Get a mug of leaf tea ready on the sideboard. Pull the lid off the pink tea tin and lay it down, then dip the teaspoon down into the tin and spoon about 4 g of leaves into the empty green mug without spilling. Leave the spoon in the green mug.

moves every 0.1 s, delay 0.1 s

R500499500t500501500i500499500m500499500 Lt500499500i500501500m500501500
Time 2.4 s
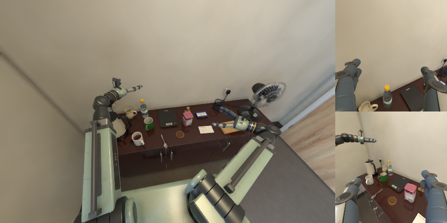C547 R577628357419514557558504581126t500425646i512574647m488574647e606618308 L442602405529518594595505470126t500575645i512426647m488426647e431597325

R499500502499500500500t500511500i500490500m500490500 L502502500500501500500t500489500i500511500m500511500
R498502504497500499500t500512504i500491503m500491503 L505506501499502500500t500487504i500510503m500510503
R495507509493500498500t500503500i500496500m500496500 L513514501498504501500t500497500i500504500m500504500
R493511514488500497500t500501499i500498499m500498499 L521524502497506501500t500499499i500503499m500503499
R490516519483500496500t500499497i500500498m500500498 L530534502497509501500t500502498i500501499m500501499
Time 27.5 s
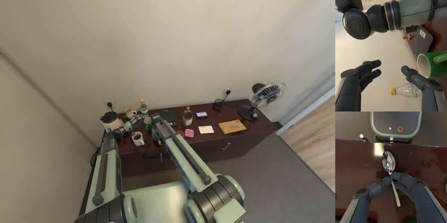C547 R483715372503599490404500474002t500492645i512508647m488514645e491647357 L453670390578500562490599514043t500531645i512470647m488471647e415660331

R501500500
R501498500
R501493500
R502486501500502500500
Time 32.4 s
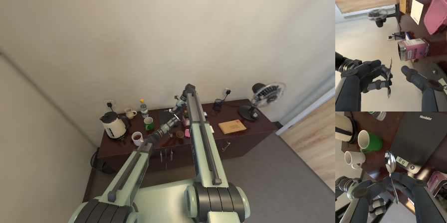C547 R517675407454586478567550555000t500493644i512507646m488512646e544621396 L519681391575501566486598515043t500531645i512470647m488471647e469668330

hold
Ri500493498
Rt500506497m500495498
hold
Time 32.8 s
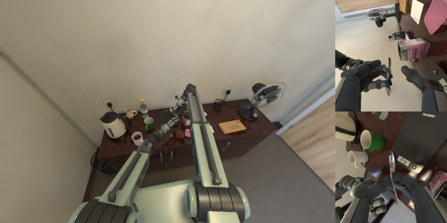C547 R517675407453585477566552554000t500494645i512507647m488512646e544622396 L519681391575500566486598515043t500531645i512470647m488471647e469668330

R499498500499501501500 L498498501501501500500
R498495500498502503500 L496495501501503499500
R496490500496504507500 L491490502502507497500
R494485501494506511500 L486485503503512496500
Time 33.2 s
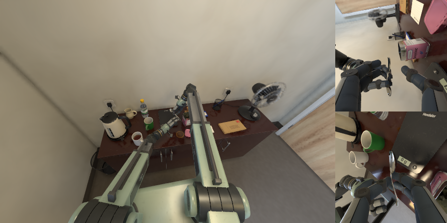C547 R516674407451584476566553553000t500494645i512507647m488512646e545622397 L518680391576500565487598516043t500531645i512470647m488471647e467667331

R492480501492508515500 L482481503504517494500
R491477501490509517500 L479478504505520493500
R490476501489510518500 L478477504505521493500
R490476501489509518500 L478477504505521493500
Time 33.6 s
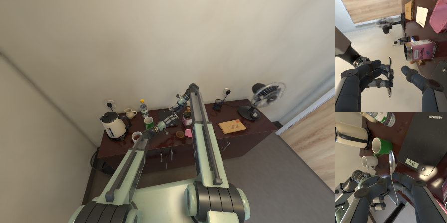C547 R513668408436573474560568542000t500494645i512507647m488512646e551623399 L513674392586492550497598522043t500531645i512470647m488471647e458667342

R491479501491508516500 L480480503505518494500
R493483500493507513500 L484484502504514496500
R495488500496505509500 L490490501503509497500
L495494501
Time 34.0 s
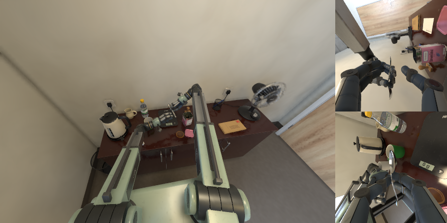C547 R510661408423558474551581529000t500494645i512507647m488512646e555625399 L507668393594484532507596526043t500531645i512470647m488471647e450666352

R499497500499501502500
hold
L499499500
hold
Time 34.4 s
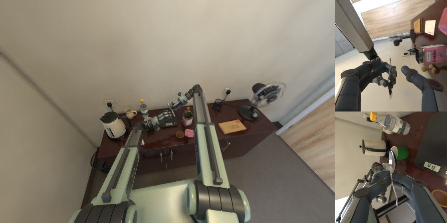C547 R510660408421555475549583528000t500494645i512507647m488512646e555625399 L506667393594483529509596527043t500531645i512470647m488471647e450667353

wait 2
L504498500498498500500t500495500i500505500m500505500
L509497500497497499500
L515495501496496499500i500505500m500505500
L517495503497496499500t500496500i500505500m500505500
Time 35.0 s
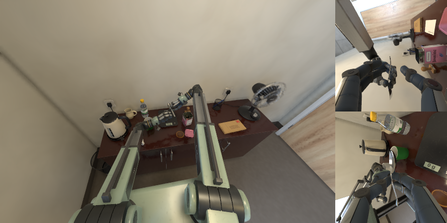C547 R510660408421555475549583528000t500494645i512507647m488512646e555625399 L508667393594483531509596525036t500527645i512474647m488474647e452666351

L516495504498497499500t500496500i500505500m500505500
L512496504t500496500i500505500m500505500
Lt500496500i500505500m500505500
Lt500496500i500505500m500505500
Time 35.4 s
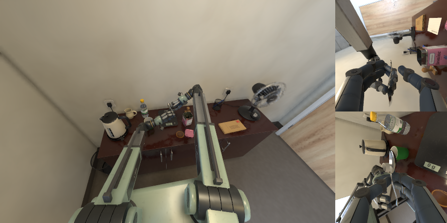C547 R510660408421555475549583528000t500494645i512507647m488512646e555625399 L513665394592483534509597523026t500522645i512479647m488480647e456665351

Lt500496500i500505500m500505500
Lt500496500i500505500m500505500
Lt500496500i500505500m500505500
Lt500496500i500505500m500505500
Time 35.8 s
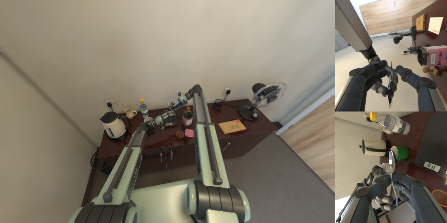C547 R510660408421555475549583528000t500494645i512507647m488512646e555625399 L513665395592483535509597523016t500518645i512485647m488485647e456665351

Lt500496500i500505500m500505500
Lt500496500i500505500m500505500
Lt500496500i500505500m500505500
Lt500496500i500505500m500505500
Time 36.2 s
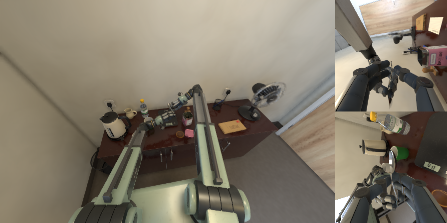C547 R510660408421555475549583528000t500494645i512507647m488512646e555625399 L513665395592483535509597523005t500513645i512491647m488491647e456665351

Lt500496500i500505500m500505500
Lt500499500i500501500m500501500
Lt500491496i500507496m500508496
Lt500481490i500514492m500515492
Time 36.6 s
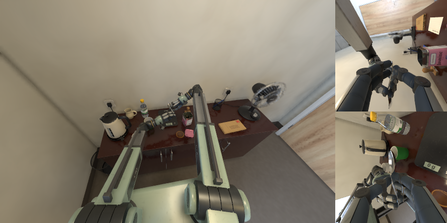C547 R510660408421555475549583528000t500494645i512506647m488512646e555625399 L513665395592483535509597523001t500511646i512493647m488493647e456665351

Lt500475485i500519489m500520489
hold
Rt500503499i500496498m500497499
Rt500499500i500499500m500499500 Lt500477487
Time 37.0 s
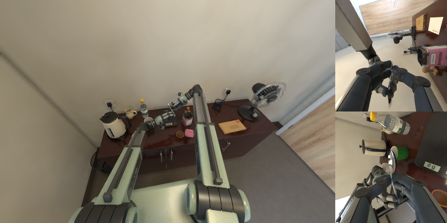C547 R510660408421555475549583528000t500494645i512506647m488512646e555625399 L513665395592483535509597523000t500509644i512495646m488494646e456665351

Rt500498500i500502500m500502500 Lm500520490
Rt500496500i500504500m500504500
Rt500488500i500514500m500511500
Rt500476500i500524499m500523500
